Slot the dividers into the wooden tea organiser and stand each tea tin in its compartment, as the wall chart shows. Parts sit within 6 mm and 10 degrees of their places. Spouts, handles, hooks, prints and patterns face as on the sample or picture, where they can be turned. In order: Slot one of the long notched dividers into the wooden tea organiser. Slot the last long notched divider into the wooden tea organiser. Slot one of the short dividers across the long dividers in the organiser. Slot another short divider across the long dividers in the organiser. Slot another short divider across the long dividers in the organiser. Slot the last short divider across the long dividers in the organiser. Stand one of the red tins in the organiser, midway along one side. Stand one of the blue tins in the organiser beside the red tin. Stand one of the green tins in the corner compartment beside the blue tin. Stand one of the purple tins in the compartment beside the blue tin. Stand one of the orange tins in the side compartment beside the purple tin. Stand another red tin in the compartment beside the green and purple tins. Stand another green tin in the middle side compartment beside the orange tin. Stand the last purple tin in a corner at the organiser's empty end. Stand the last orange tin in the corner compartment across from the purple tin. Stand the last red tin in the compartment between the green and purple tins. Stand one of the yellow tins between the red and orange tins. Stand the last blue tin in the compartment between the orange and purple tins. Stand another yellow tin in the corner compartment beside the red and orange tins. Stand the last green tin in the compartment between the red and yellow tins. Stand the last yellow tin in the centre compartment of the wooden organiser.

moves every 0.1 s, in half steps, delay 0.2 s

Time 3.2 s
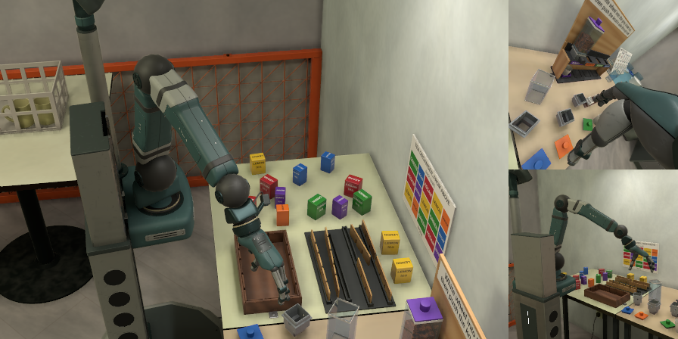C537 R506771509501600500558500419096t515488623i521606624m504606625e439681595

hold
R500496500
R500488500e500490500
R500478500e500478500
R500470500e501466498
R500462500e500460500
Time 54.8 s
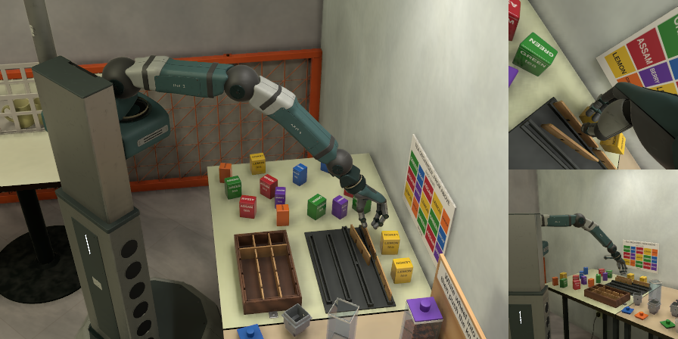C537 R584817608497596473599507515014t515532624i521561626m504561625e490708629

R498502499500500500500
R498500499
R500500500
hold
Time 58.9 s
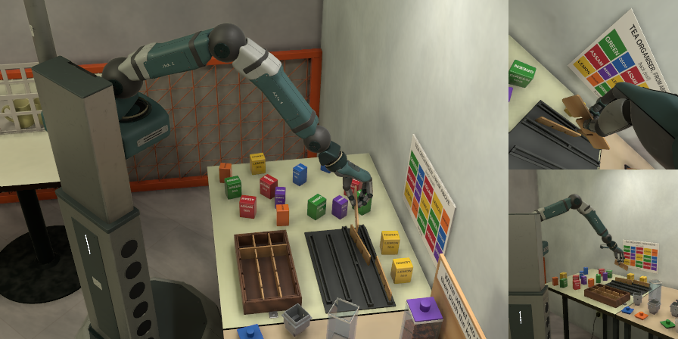C537 R565791603507599485599492488000t515539624i520553625m504553625e479671625

R378504460524548471500
R380504461524546471500
R382506462524546471500
R381506464525546469500
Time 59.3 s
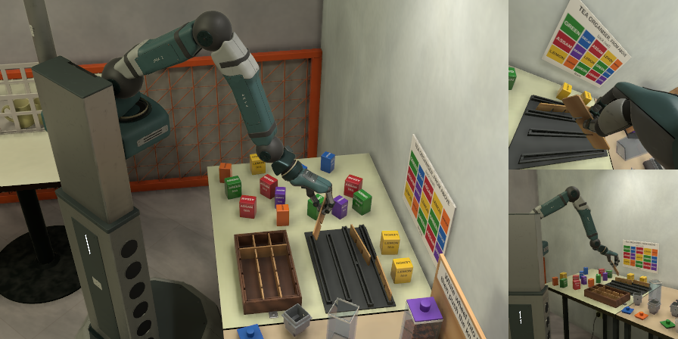C537 R540791596526597498584477451000t515539624i520553625m504553625e472664618

R381506464524546467500
R383506464522546466500
R385508465520544465500
R384510467521546463500
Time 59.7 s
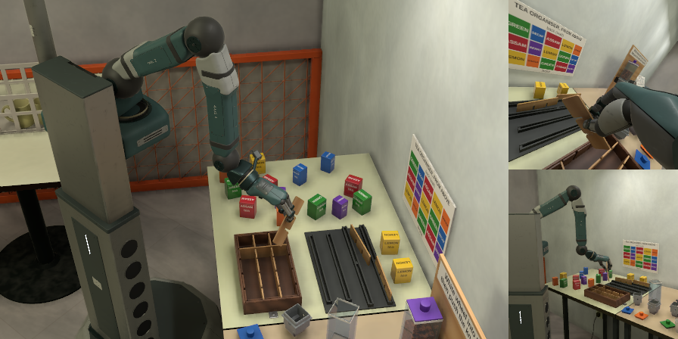C537 R515791589549587502555471422000t515539624i520553625m504553625e468668608

R386512468519544462500
R391518470517542464500
R416538478512534470500
R442556483508522480500
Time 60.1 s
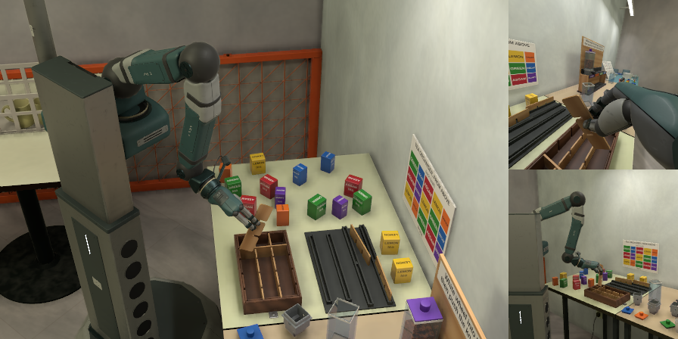C537 R492792582571570494519474405000t515539624i520553625m504553625e465682592

R471554491504512491500
R489542496
R496526499
R498512499
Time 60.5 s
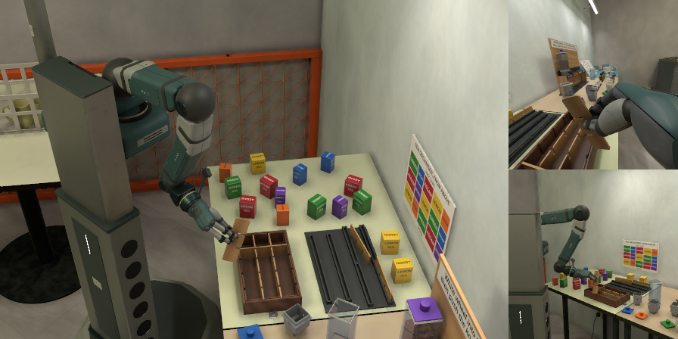C537 R482801579578561487501478403000t515539624i520553625m504553625e464699585

R498504499
hold
hold
hold
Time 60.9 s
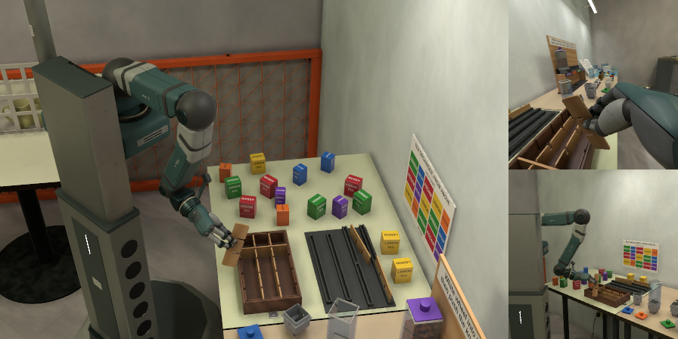C537 R481804579578561487501477403000t515539624i520553625m504553625e464700585

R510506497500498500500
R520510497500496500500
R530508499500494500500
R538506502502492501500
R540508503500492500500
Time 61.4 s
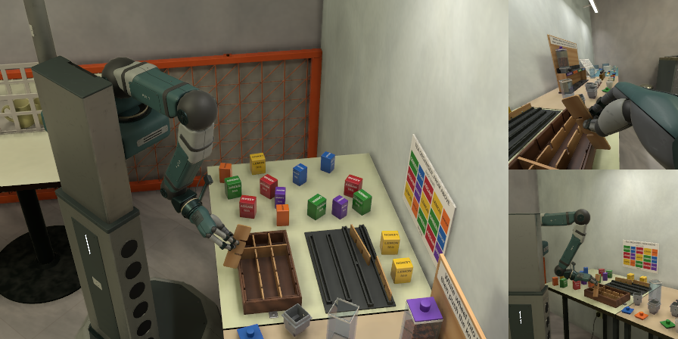C537 R484805578578561488503477403000t515539624i520553625m504553625e465701586

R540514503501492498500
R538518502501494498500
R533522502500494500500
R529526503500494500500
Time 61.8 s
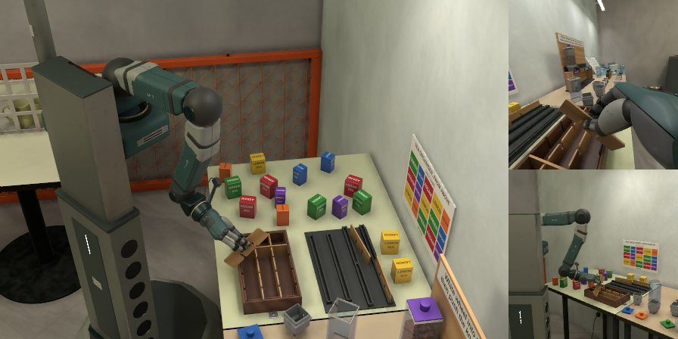C537 R493807579579561493508478403000t515539624i520553625m504553625e469701590

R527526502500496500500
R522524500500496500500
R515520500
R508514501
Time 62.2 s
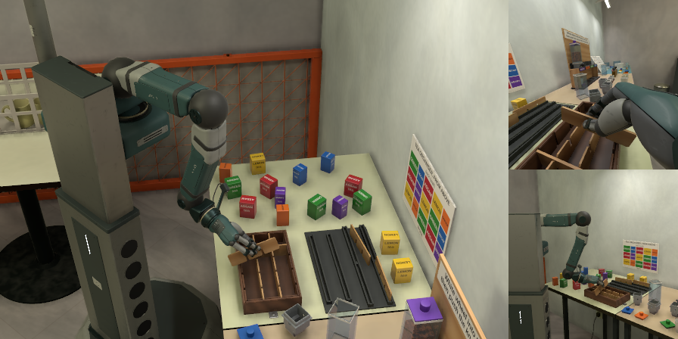C537 R499813579579561496512478403000t515539624i520553625m504553625e471705592

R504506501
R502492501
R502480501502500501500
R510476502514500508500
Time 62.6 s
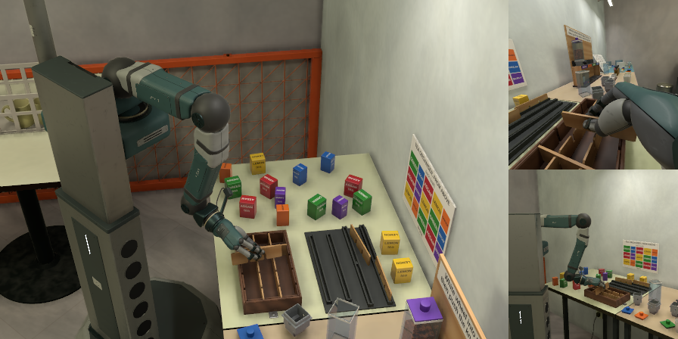C537 R501815579579561497513478403000t515539624i520553625m504553625e472706592

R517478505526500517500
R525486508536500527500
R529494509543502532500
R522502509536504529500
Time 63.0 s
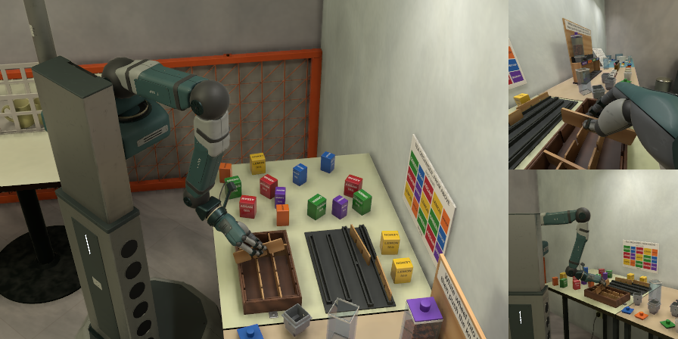C537 R503811580573568505514492401000t515539624i520553625m504554625e471690595

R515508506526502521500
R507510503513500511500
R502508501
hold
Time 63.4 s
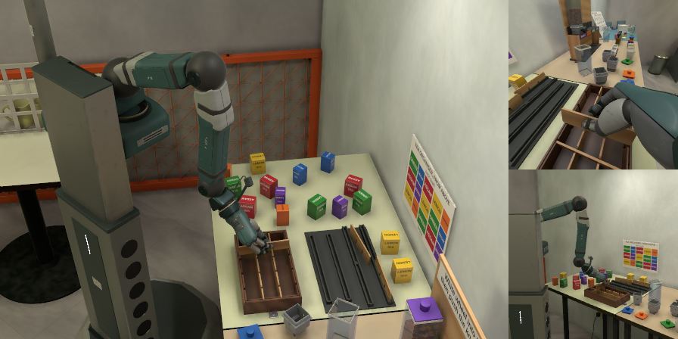C537 R507812582561577521511518402000t515539624i520553625m504554625e470680599

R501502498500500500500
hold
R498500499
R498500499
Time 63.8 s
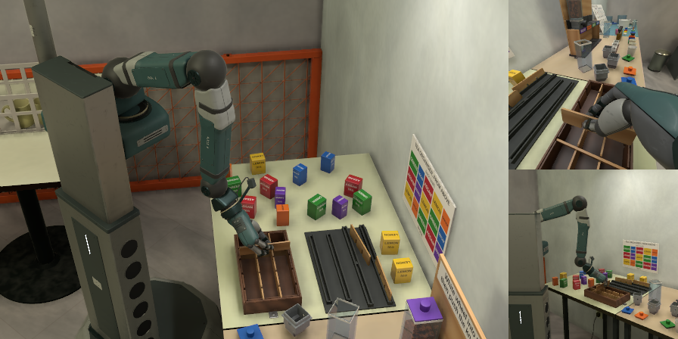C537 R507813582560577521511518402000t515539624i520553625m504554625e470681599

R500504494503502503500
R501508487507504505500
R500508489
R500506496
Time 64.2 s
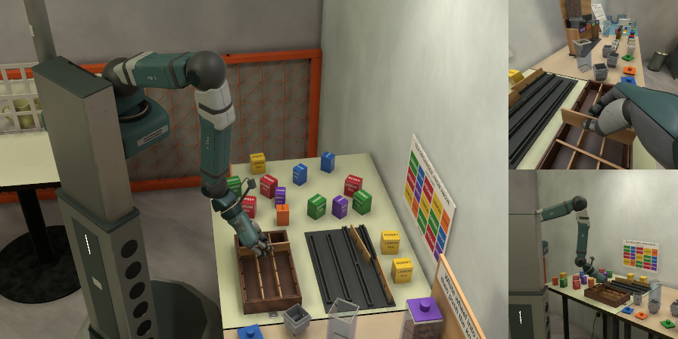C537 R507814582559578522510520403000t515539624i520553625m504554625e470681598

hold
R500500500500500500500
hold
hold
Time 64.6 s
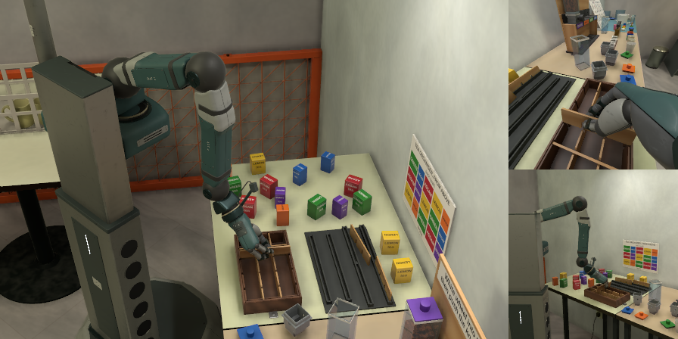C537 R507815581558578522509521403000t515539624i520553625m504554625e470682598

R500504500
R500506500
R502510501
R502514501
R499516504499498502500
R498516506
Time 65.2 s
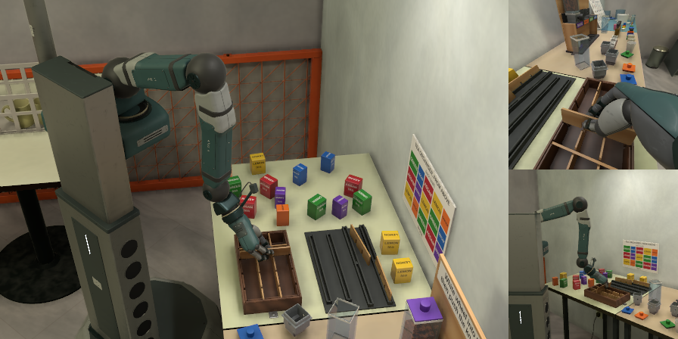C537 R507817581558578522509521403000t515539624i520553625m504554625e470684598

R499520508
R499522508
R500518506i500492497
R499512504500500500500
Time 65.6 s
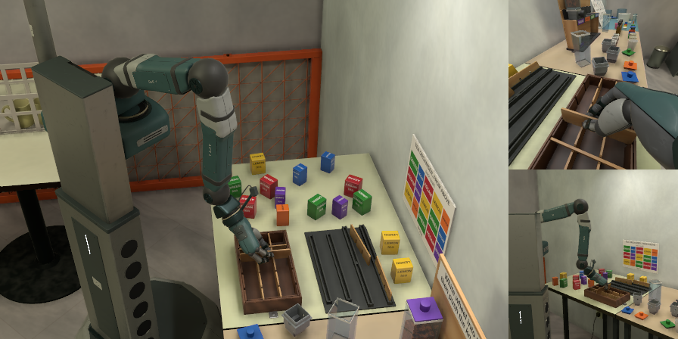C537 R507820582558578523510521403000t515539624i520553625m504554626e472687597

R499506504
hold
hold
Rt501507498i500496499m500497499
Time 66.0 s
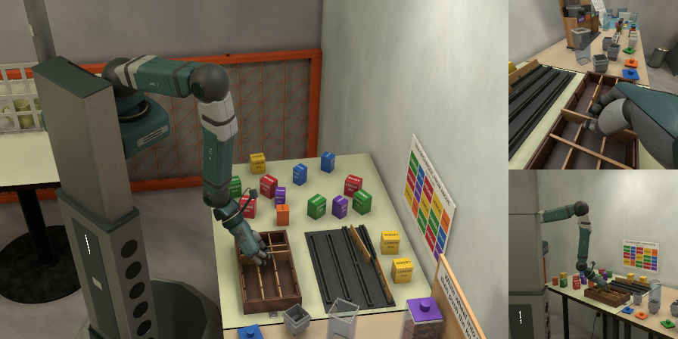C537 R507822582558578523510521403000t515539624i521553625m504554626e472689597

Rt500501500i500501500m500499500
Rt500498500i500502500m500502500
Rt500496500i500505500m500504500
Rt500494499i500508500m500507499
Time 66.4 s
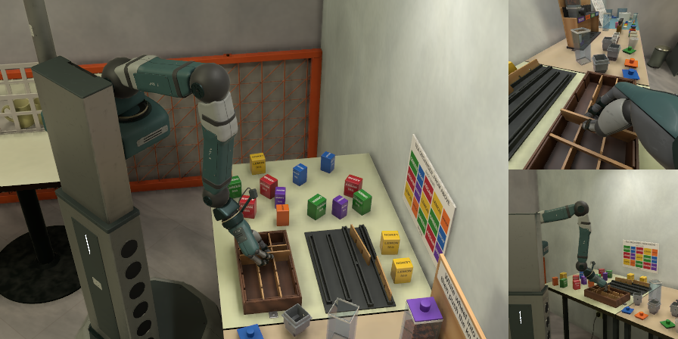C537 R507822582558578523510521403002t515537625i521553625m504555626e472689597

Ri500509500
Rt500498500i500510501
Ri500509501m500501500
R501492498i500509502
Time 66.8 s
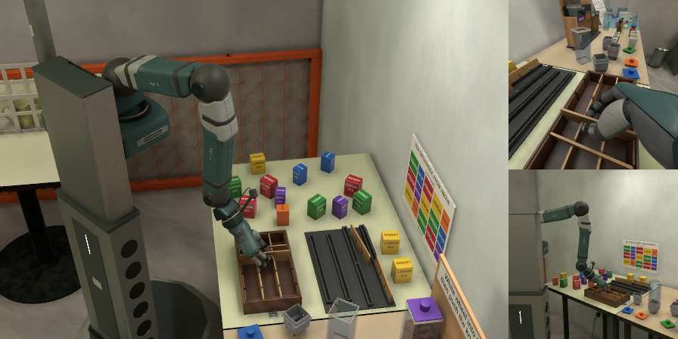C537 R507822583558578523510521403013t515532624i521558624m504562625e472689597

R503476499
R501466498497494503500i500502501
R501466496486484507500i500497500
R502476494476472512500i500495500
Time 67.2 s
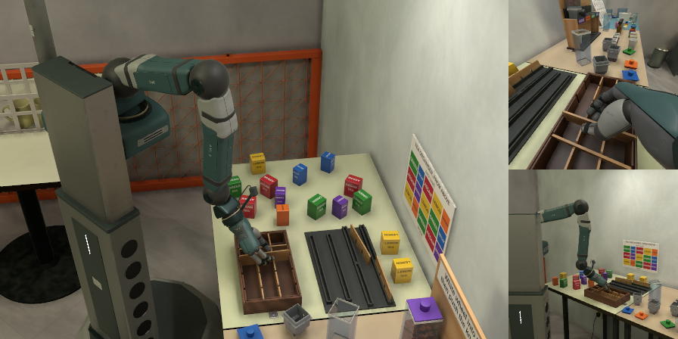C537 R507818582557579523512520403016t515532624i521566626m504562625e471684598

R504486491467462517500
R504494491465460518500
R503500493470464516500
R503506497478476511500
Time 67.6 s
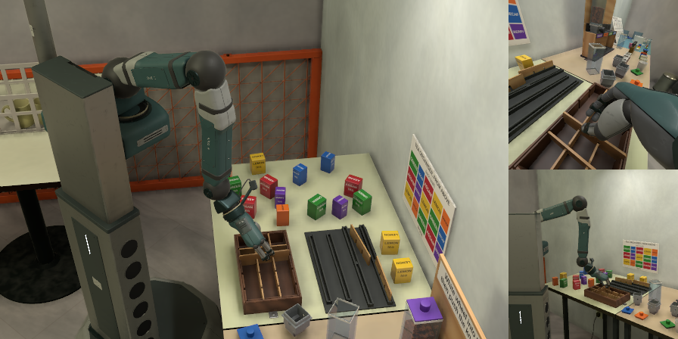C537 R507815580542589517535502406014t515532624i521561626m504562625e470681599

R503514499
R500518500497498501500
R499520502
R499518502
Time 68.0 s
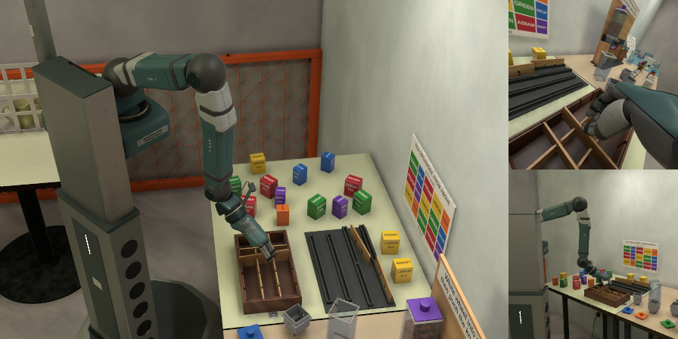C537 R507817579536593513545495411014t515533624i521561626m504562625e470683598

R500514500
R500512500
R500510500
hold
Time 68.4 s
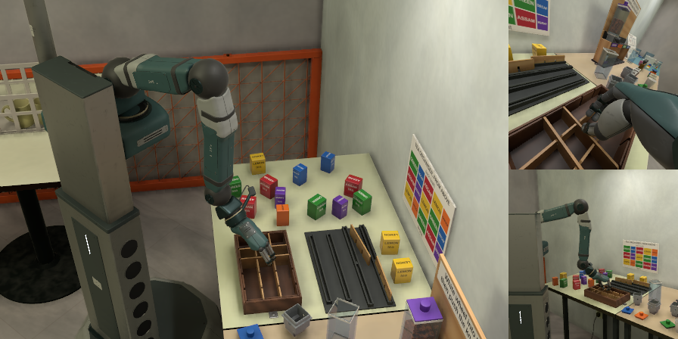C537 R507820579536593513545495411013t516533624i521561626m504562625e471686597

hold
Rt499498501
Rt499497501
hold
R501496498t498497501
R503476499t498496501
R519456506494488504500t499498500
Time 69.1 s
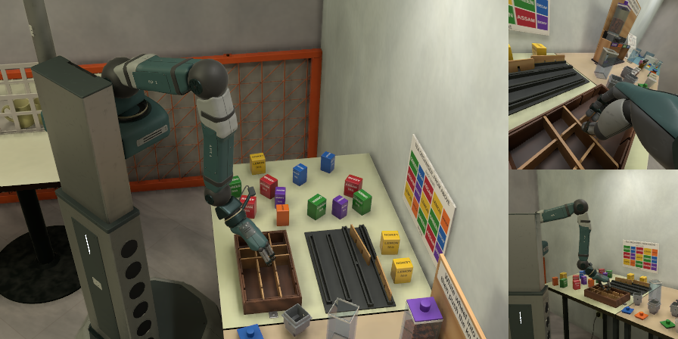C537 R507820580535593513545495411013t516534624i521561626m504562625e471686598

R551448518483470510500t500501500
R582460526474454516500
R603480532469444518500
R612494538465440518500
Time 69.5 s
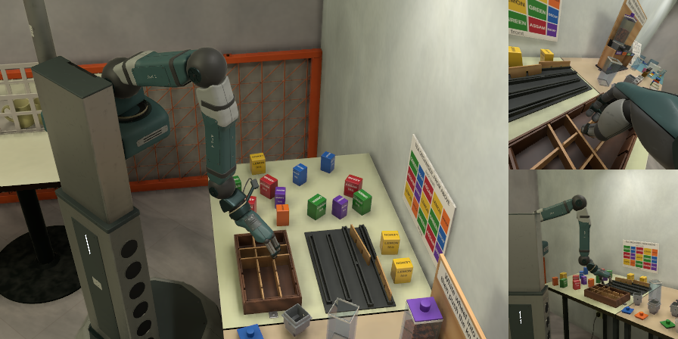C537 R514812582529595510559491420015t514531625i521561626m504562625e472677604

R617498542463438518500
R616500544461438517500
R615500546459438516500
R617500546458440513500
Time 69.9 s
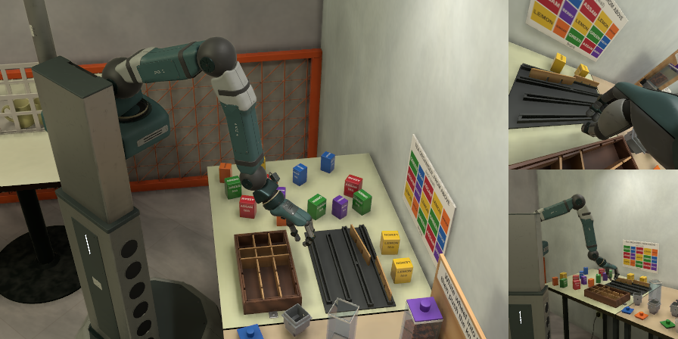C537 R538810589514599493589485458014t515533625i521561626m504562625e479680614

R619502547459440512500
R612508544459444512500
R599516539462450509500
R572526531472464506500
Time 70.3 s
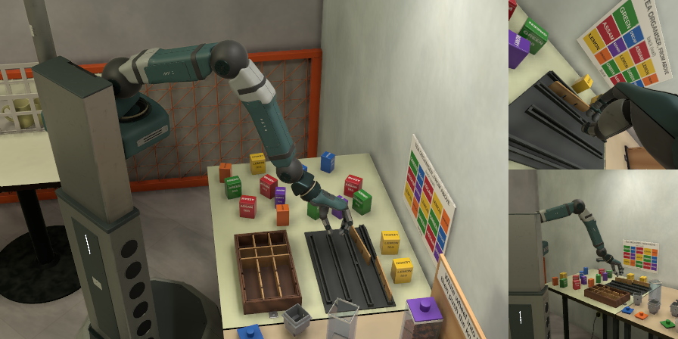C537 R563810597512594468599490506014t515533625i521561626m504562625e486689623

R536536518487482501500
R512532507496494499500
R503520503
R499510502
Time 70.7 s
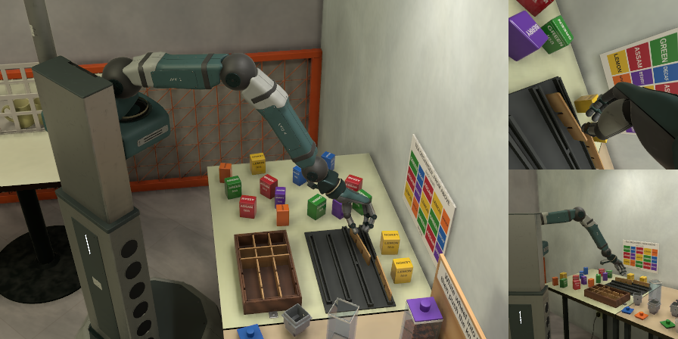C537 R576816601516588455596497529014t515533625i521561626m504562625e489700626

hold
R500500500500500500500
R500500500
hold
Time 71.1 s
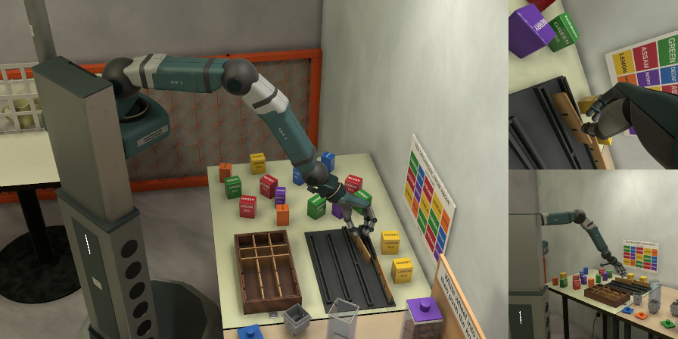C537 R576818601517588455596496529014t515533625i521561626m504562625e489701626

hold
R498512499
R498524499
R500528500
R500526500
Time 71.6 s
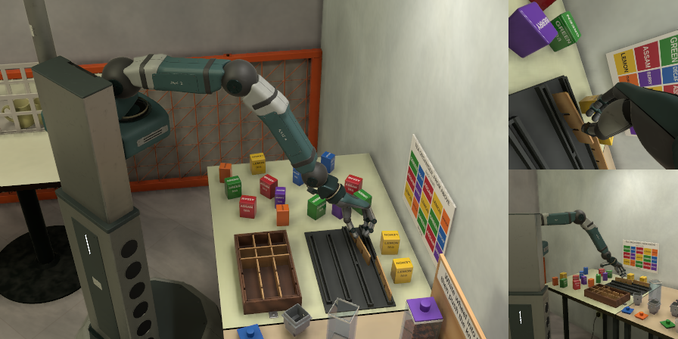C537 R576821601517588455596497529014t515533625i521561626m504562625e489703626

R498524499
R500520500
hold
hold
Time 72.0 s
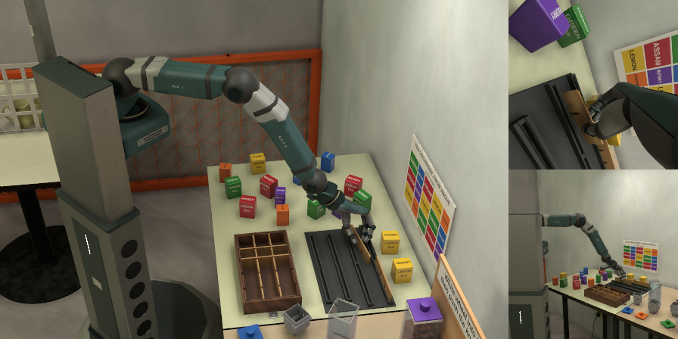C537 R576826601517588455596497529014t515533625i521561626m504562625e489708626

R500500500t501507500i500494500m500495500
hold
Rt500507499i500494499m500495500
Rt500506499i500493499m500495500
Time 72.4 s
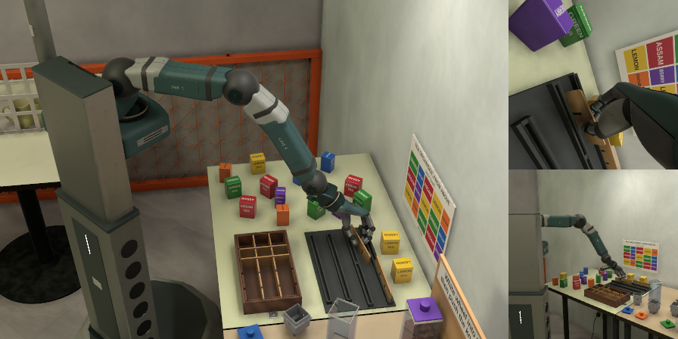C537 R576826601517588455596497529006t515537625i521557626m504558625e489709626

Rt500502500i500498500m500495500
Rt500503499m500500499
Rt501509497i500497498m500500499
Rt501514495i499493497m500499498
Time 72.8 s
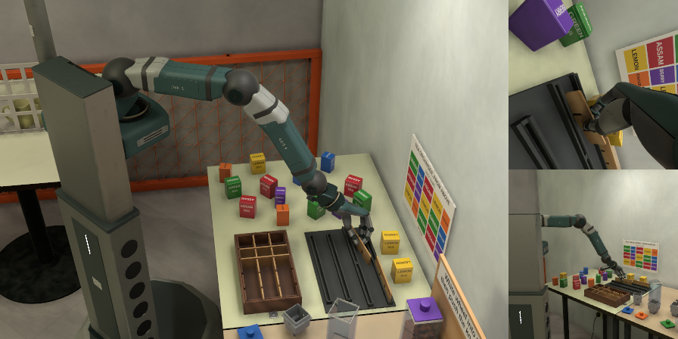C537 R576826601517588455596496529001t515538625i521555626m504555626e489709626

Rt501514495i499491496m500496498
R500498500m500495498
R500486500
R500472500
